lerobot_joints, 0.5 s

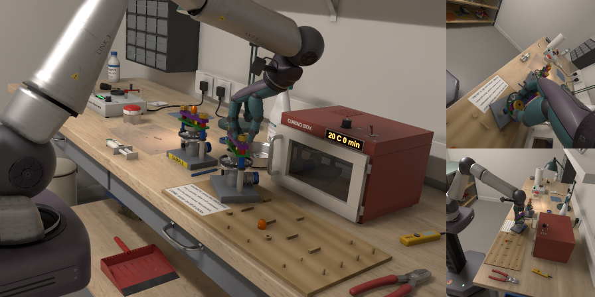R joints -3 35 -13 75 43 87 -117, 549 58 167, -1 1 -100, -17 99 1, 17, tips 15 32 124, 24 64 125, 6 64 125, -10 43 56, -22 42 51. Torso joints 665. Base. Camera -97 -702 456, 58 75 -31, 80 -59 7
{"j1.pos": -2.8, "j2.pos": 34.7, "j3.pos": -13.4, "j4.pos": 75.3, "j5.pos": 42.5, "j6.pos": 87.2, "j7.pos": -117.4, "grip.pos": 17, "thumb_x.pos": 15.0, "thumb_y.pos": 31.8, "thumb_z.pos": 124.3, "index_x.pos": 23.6, "index_y.pos": 63.7, "index_z.pos": 125.5, "middle_x.pos": 5.6, "middle_y.pos": 63.5, "middle_z.pos": 125.5, "ring_x.pos": -9.9, "ring_y.pos": 42.9, "ring_z.pos": 56.0, "little_x.pos": -21.8, "little_y.pos": 41.5, "little_z.pos": 51.0, "t1.pos": 665.1, "forward.pos": 0.0, "left.pos": 0.0, "turn_left.pos": 0.0}

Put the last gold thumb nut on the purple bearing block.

{"j1.pos": -7.7, "j2.pos": 25.7, "j3.pos": -19.4, "j4.pos": 90.7, "j5.pos": 50.4, "j6.pos": 65.6, "j7.pos": -98.8, "grip.pos": 2, "thumb_x.pos": 16.9, "thumb_y.pos": 42.8, "thumb_z.pos": 121.3, "index_x.pos": 22.6, "index_y.pos": 58.0, "index_z.pos": 124.0, "middle_x.pos": 6.5, "middle_y.pos": 58.2, "middle_z.pos": 123.7, "ring_x.pos": -10.1, "ring_y.pos": 43.2, "ring_z.pos": 55.8, "little_x.pos": -21.2, "little_y.pos": 40.7, "little_z.pos": 51.7, "t1.pos": 665.1, "forward.pos": 0.0, "left.pos": 0.0, "turn_left.pos": 0.0}
